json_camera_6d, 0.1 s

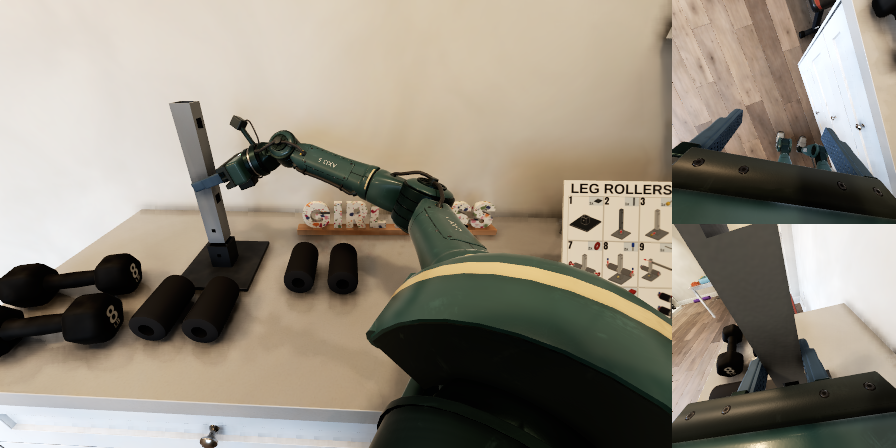R -298 -95 618, -93 29 21, 4 -49 87, 40. L -460 248 62, -23 75 62, 58 -41 70, 110. Base. Head -54 30. Camera 459, 0 -87 -50
{"right": {"position": [-0.298, -0.095, 0.618], "rotation": [-0.356, -0.818, -0.451, 0.036, -0.495, 0.868], "gripper": 0.040}, "left": {"position": [-0.460, 0.248, 0.062], "rotation": [-0.780, -0.524, 0.341, 0.582, -0.408, 0.703], "gripper": 0.110}, "base": [0.000, 0.000, 0.000], "head": [-0.949, 0.522]}

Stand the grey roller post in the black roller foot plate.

{"right": {"position": [-0.296, -0.096, 0.621], "rotation": [-0.349, -0.822, -0.450, 0.044, -0.494, 0.868], "gripper": 0.030}, "left": {"position": [-0.459, 0.249, 0.061], "rotation": [-0.780, -0.525, 0.341, 0.582, -0.409, 0.703], "gripper": 0.110}, "base": [0.000, 0.000, 0.000], "head": [-0.949, 0.521]}
